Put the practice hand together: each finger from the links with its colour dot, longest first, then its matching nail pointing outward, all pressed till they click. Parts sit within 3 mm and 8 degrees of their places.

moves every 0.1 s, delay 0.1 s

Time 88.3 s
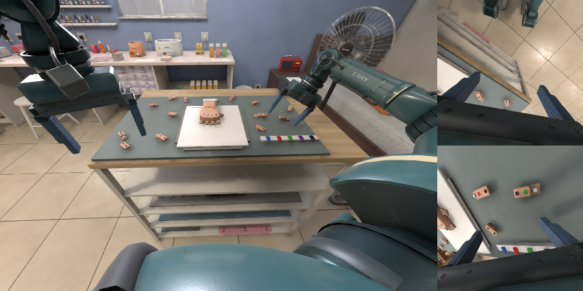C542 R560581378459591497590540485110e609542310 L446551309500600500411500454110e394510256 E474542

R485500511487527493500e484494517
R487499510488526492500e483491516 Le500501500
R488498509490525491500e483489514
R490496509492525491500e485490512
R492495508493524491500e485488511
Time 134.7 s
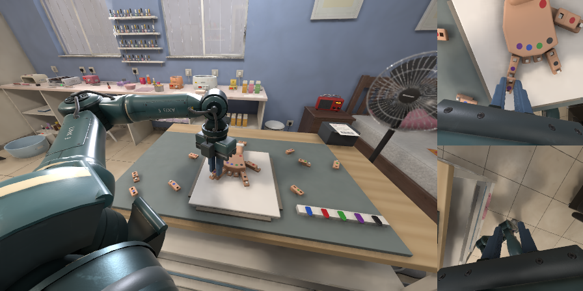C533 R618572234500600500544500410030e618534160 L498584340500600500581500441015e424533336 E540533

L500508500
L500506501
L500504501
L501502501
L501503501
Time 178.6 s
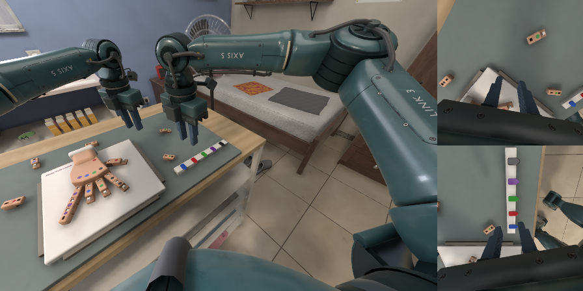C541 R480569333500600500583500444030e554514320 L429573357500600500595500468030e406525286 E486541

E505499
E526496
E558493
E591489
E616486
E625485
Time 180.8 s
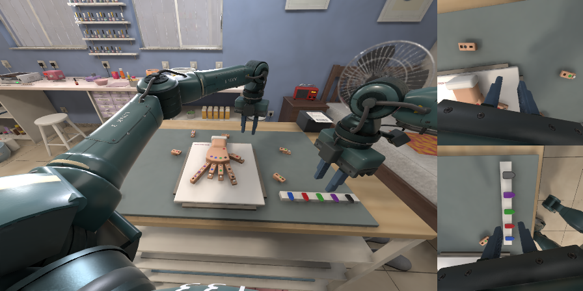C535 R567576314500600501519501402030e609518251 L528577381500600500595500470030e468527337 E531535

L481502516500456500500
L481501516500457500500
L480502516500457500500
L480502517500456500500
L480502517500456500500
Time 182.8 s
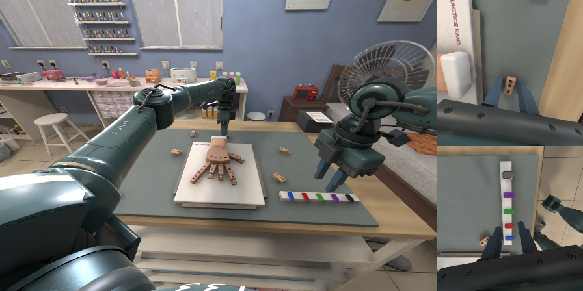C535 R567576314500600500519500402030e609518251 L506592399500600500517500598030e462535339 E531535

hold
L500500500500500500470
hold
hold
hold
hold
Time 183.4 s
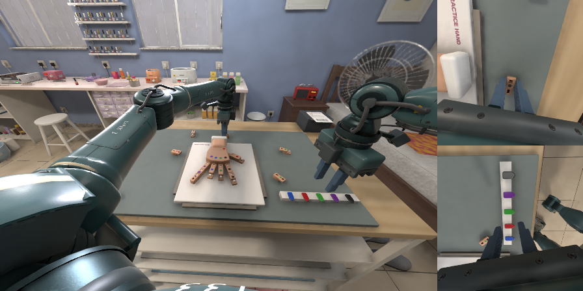C535 R567576314500600500519501402030e609518251 L506592399500600500517500598016e462535339 E531535

hold
L500495500
L500485500
L500476497500502500500
L501470491500507500500
L501471479500512500500e479481498
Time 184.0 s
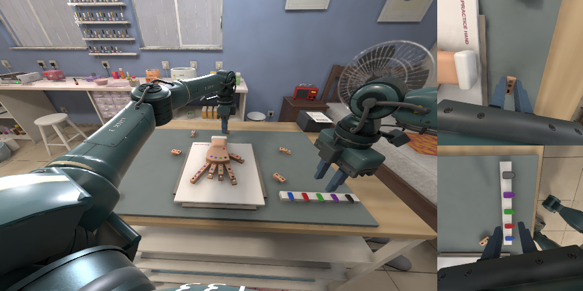C535 R567576314500600500519500402030e609518251 L506585398500600500520500598016e461533339 E531535

L502477463500517500500e466482497
L503485451500521500500e462486496
L504493444500524500500
L504499441499526501500
L504501440499528501500
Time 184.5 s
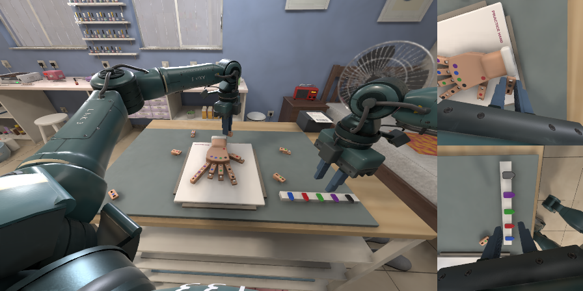C535 R567576314500600500519500402030e609518251 L508576375500600501554499584016e445525337 E531535

L504500440499529500500
L504500441499528500500
L504501441499526501500
L504501442499525501500
L504503448499521500500
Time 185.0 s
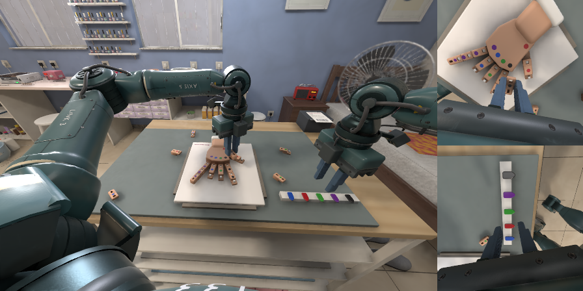C535 R567576314500600500519500402030e609518251 L511576343500600501588500547016e437524335 E531535

L504506459499515500500e503497500
L503511471499511500500
L502514483499508500500
L501513493
L500506498500501500500
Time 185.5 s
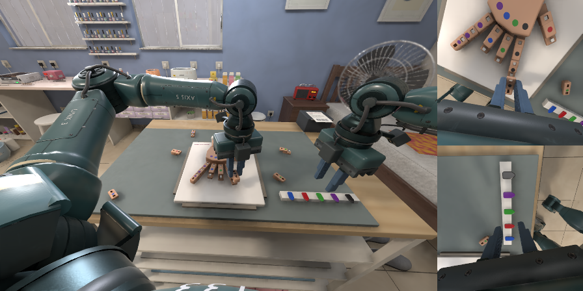C535 R567576314500600500519500402030e609518251 L512580327500600500597500525016e438524335 E531535

hold
L500500500
hold
L501502500
L502505500500501500500
L502508500
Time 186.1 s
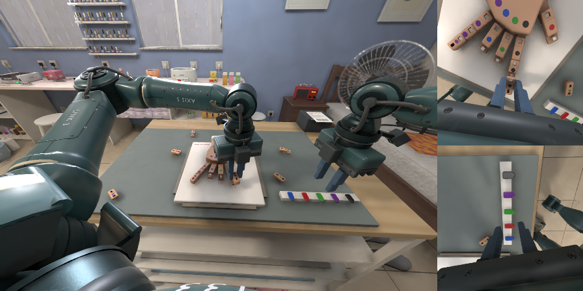C535 R567576314500600500519501402030e609518251 L512581326500600500597500525016e438525336 E531535

L502509500
L501508500
L500507500
L500506500
L500505500
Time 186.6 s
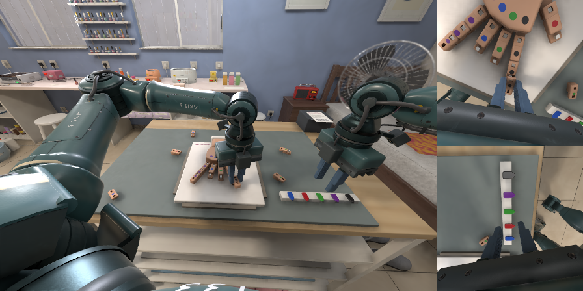C535 R567576314500600500519501402030e609518251 L513586326500600500597500524016e439526336 E531535

L500504500
L499503501
R500500500
R500500500499500500500 L500504501
L500503501
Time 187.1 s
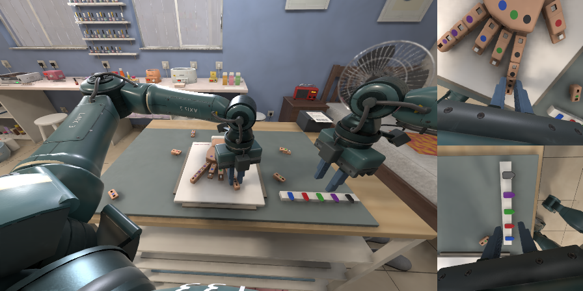C535 R567576314500600500519500402030e609518251 L513587326500600500597500524016e439527336 E531535

hold
hold
L500509500499500500500
L500515500498500499500
L500518500
L500520500
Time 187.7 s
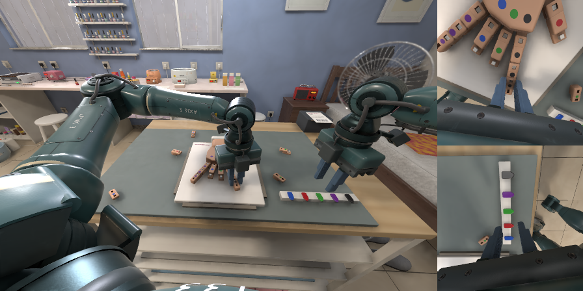C535 R567576314500600500519500402030e609518252 L513588327501600500597499524016e439528337 E531535

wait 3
L500519500
L500513500499500501500
L500507500500500501500
L500505500
hold
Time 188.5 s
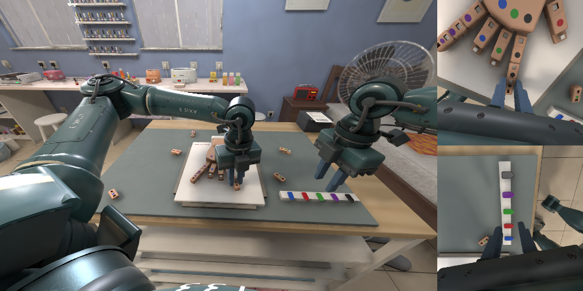C535 R567576314500600500519500402030e609518251 L513588327501600499597499525016e439528337 E531535

L500505500501501501500
hold
hold
L500505500500500500510
L500505500500500500507
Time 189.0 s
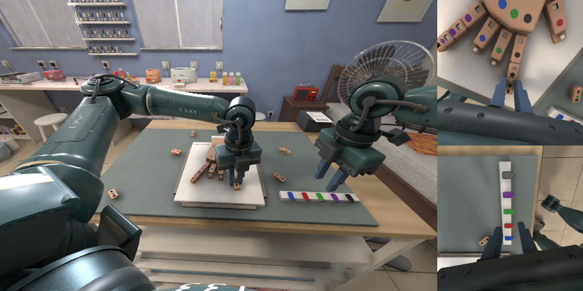C535 R567576314500600500519500402030e609518251 L513588327500600500597500524016e439528337 E531535

hold
hold
L500498500
L500488500
L499478502
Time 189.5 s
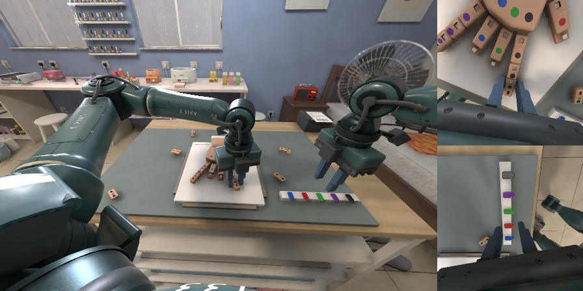C535 R567576314500600500519500402030e609518251 L513589326500600500597500525023e439528336 E531535

L494476512500501500500e493489496
L487481524500502501507
L480490538500504501500
L475497549500505500500
L472500554500505500500
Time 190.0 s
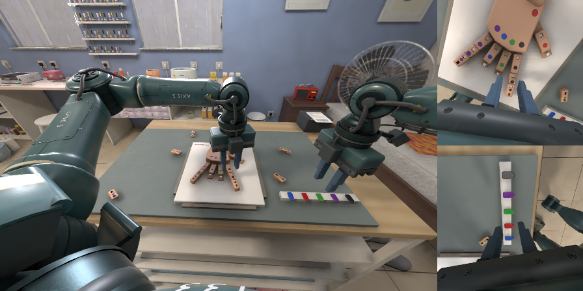C535 R567576314500600500519500402030e609518251 L508579336500600500598500521030e433526335 E531535

L471501555501506500500
L471500556501506500500
L471500556500506500500e494502498
L471500556500506500500
L471500555501507500500
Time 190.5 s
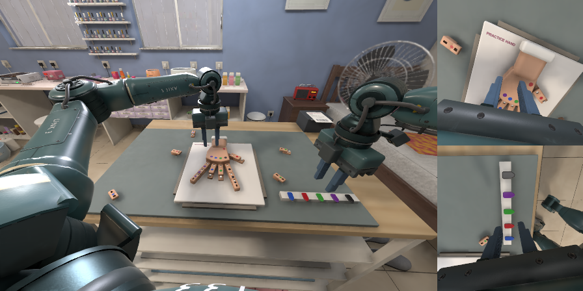C535 R567576314500600500519500402030e609518251 L492580366500600499599500511030e425530332 E531535

L472501555501507501500
L472501556501506501500
L474503554501505500500
L476507549501504500500
L484516535501503500500
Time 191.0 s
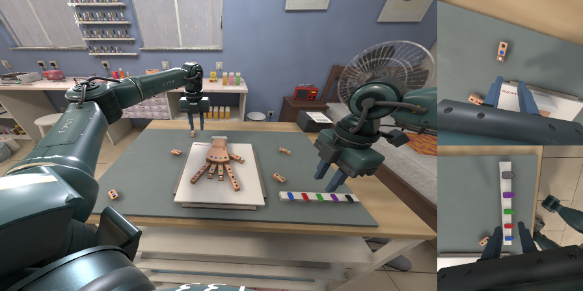C535 R567576314500600500519500402030e609518251 L475580395500600499600500500030e432531335 E531535

L492522520501503500500
L497516508
hold
hold
hold
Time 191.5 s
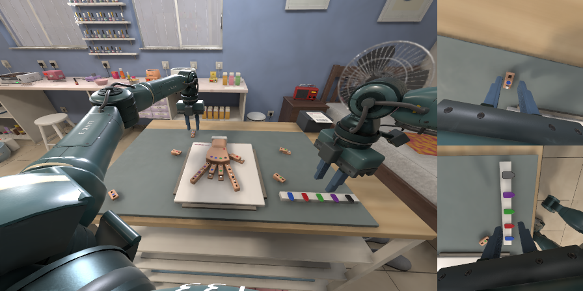C535 R567576314500600500519500402030e609518251 L470587405500600499600500495030e439535337 E531535

L499503502501499500500
L498506503
L499510502
L500512500
L501509500
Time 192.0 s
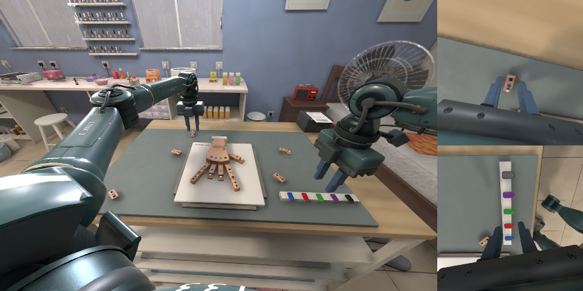C535 R567576314500600500519500402030e609518251 L470590406500600500600500496030e439535337 E531535

L500503500
hold
hold
L500500500500500500470
hold
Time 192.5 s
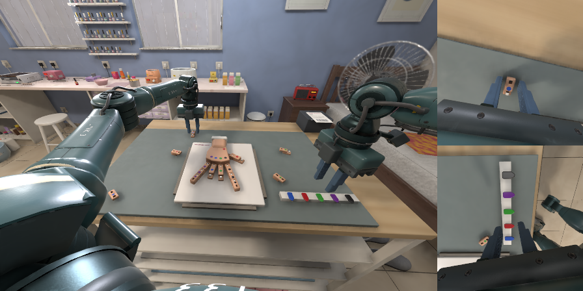C535 R567576314500600500519500402030e609518251 L470592406500600500600500496030e439536338 E531535

hold
hold
hold
hold
L500498500
L500490500
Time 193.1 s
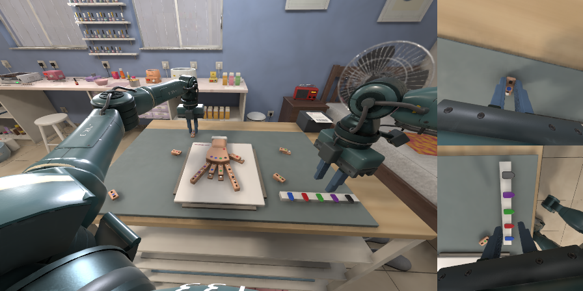C535 R567576314500600500519500402030e609518251 L470592406500600500600500496016e439536338 E531535

L501481499
L502473493500501501500
L504470485
L509476470500502500500
L513485457500503500500e467491488
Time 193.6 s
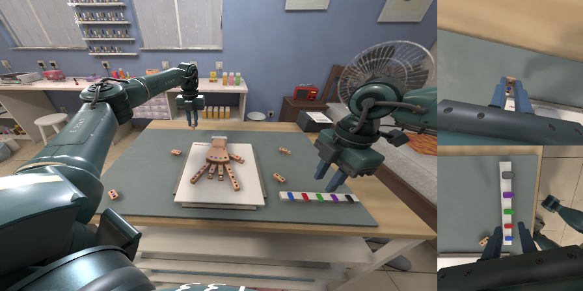C535 R567576314500600500519500402030e609518251 L471580402499600501600501495016e436532336 E531535

L516492448499504500500e468494487
L518498443499504499500e473499489
L518501441499505500500e478500490
L518501441499505500500
L518501441499504500500
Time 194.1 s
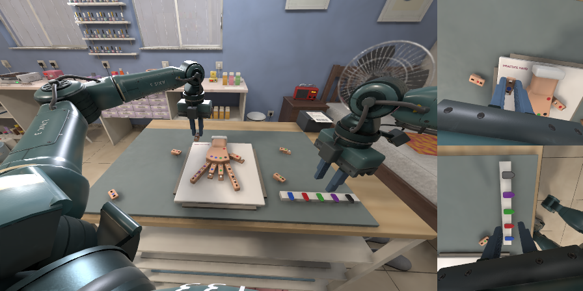C535 R567576314500600500519500402030e609518251 L481577373499600501599501487016e421529330 E531535

L519500441499504500500
L519500441498505500500
L518501443498504500500
L515505452499503499500
L512508462499502499500
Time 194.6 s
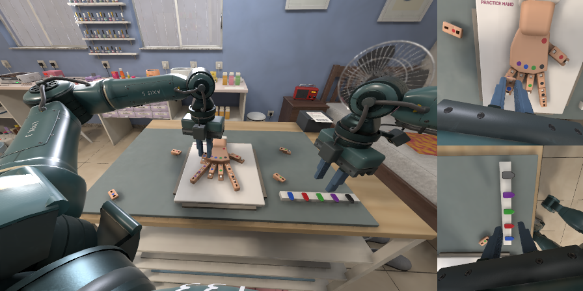C535 R567576314500600500519500402030e609518251 L491577342499600501598501480016e417529328 E531535

L508512476499502500500
L504515488
L502511495
hold
hold
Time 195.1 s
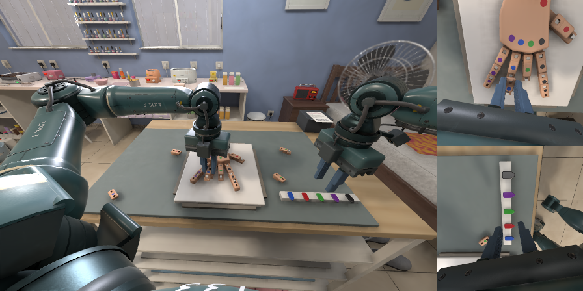C535 R567576314500600500519500402030e609518251 L494582333500600500597500477016e419530329 E531535

L500504500
L500509500
L500510499
L500508499e499500500
L500505500e498497499
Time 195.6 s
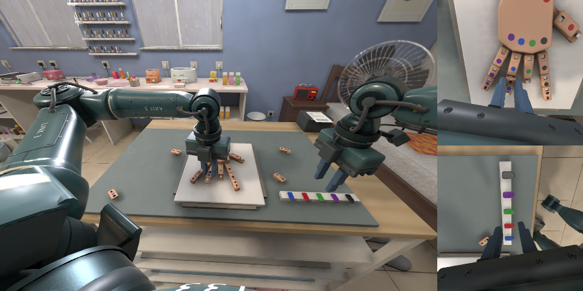C535 R567576314500600500519500402030e609518251 L494586332500600500597500477016e419531330 E531535

L500504501e500499500
L500503501
L500503501
L500503501
L500503500
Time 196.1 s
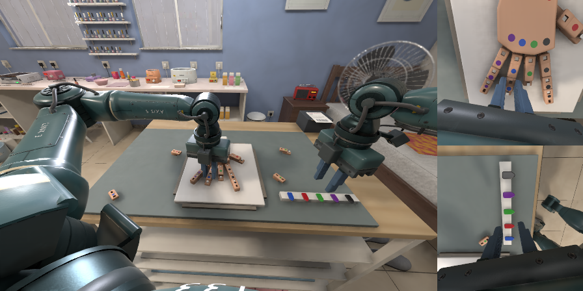C535 R567576314500600500519500402030e609518251 L494588333500600500597500477016e419531330 E531535

hold
hold
L500509500499500500500
L500515500498500500500
L500518501
L500520501
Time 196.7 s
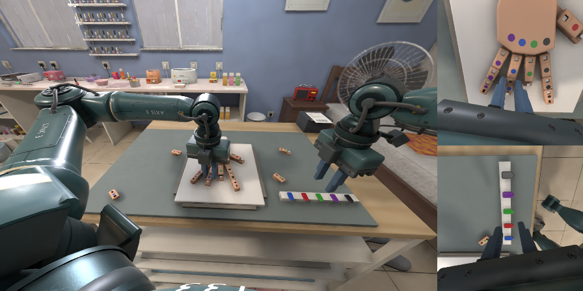C535 R567576314500600500519500402030e609518252 L494588333500600500597500477016e419532330 E531535

hold
hold
hold
L500517501
L500512501
L500506500500500500500
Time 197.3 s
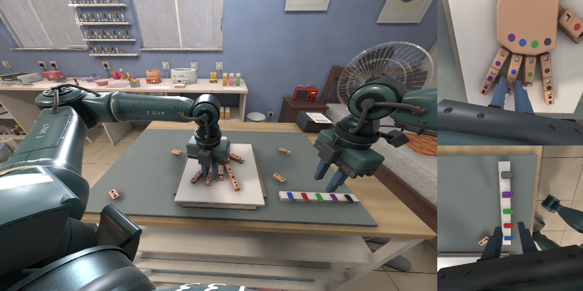C535 R567576314500600500519500402030e609518252 L494589334500600500597500477016e419532331 E531535

L500505500
hold
hold
hold
L500505501500500500510
L500505501500500500504
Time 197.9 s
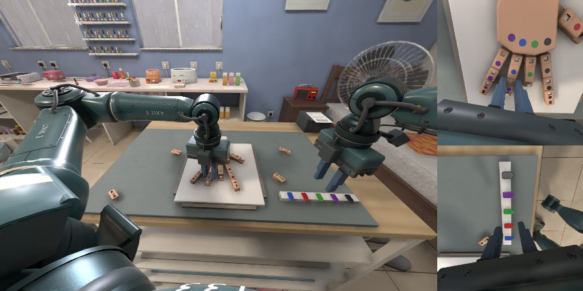C535 R567576314500600500519500402030e609518251 L494589333500600500597500477016e419532330 E531535

L500503500
L500489500
L500476500
L500471500
L500471500500500500510
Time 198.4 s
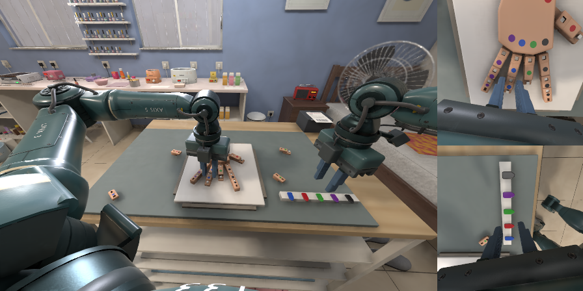C535 R567576314500600500519500402030e609518251 L494585333500600500597500478020e419531330 E531535

L500472500
L500477500
L500486500
hold
hold
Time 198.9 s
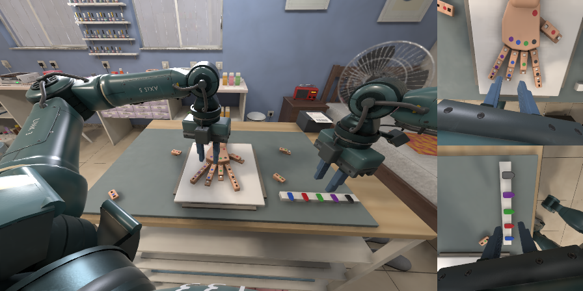C535 R567576314500600500519500402030e609518251 L494572333500600500597500478030e419527329 E531535

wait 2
B500500501
B500499508
B501497521
B501495536
B502493550
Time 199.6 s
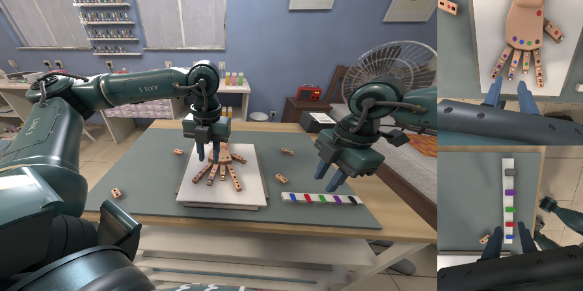C535 R567576314500600500519500402030e609518251 L494572333500600500597500477030e419527329 E531535

B502492560
B503491567
B503490571
B503490573
B503491569
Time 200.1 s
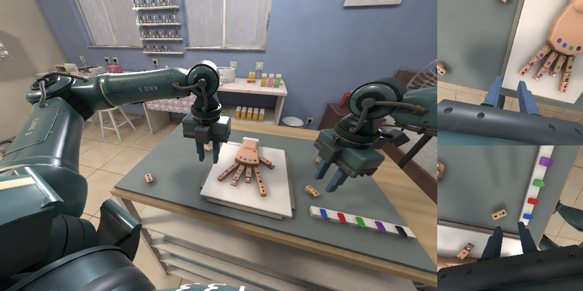C535 R567576314500600500519500402030e609518251 L494572333500600500597500478030e419527329 E531535

B502492562
B502493553
B501494542
B501496528
B501499513
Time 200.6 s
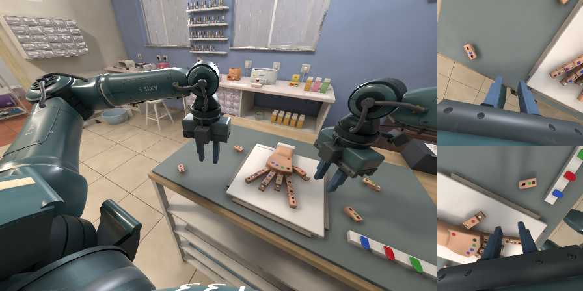C535 R567576314500600500519500402030e609518251 L494572333500600500597500477030e419527329 E531535

hold
hold
hold
hold
hold
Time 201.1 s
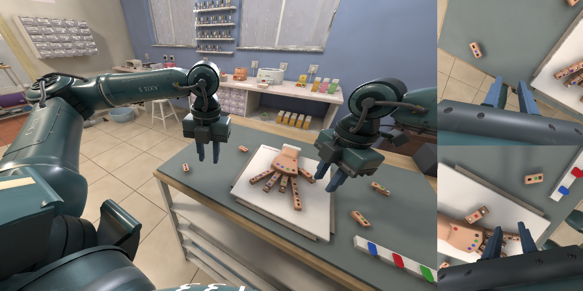C535 R567576314500600500519500402030e609518251 L494572333500600500597500478030e419527329 E531535

E495502
E474507
E442516
E410525
E392531
E392530
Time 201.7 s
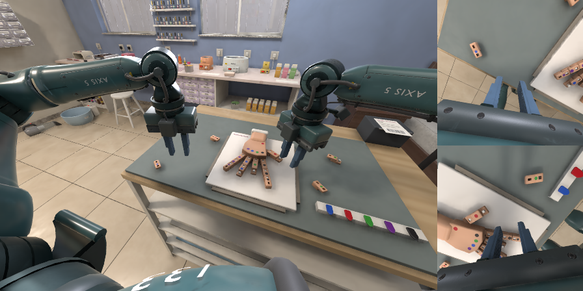C539 R543575328500600500543500410030e599517278 L467570328500600500600500503030e396525306 E517539

E413524
E447515
hold
hold
hold
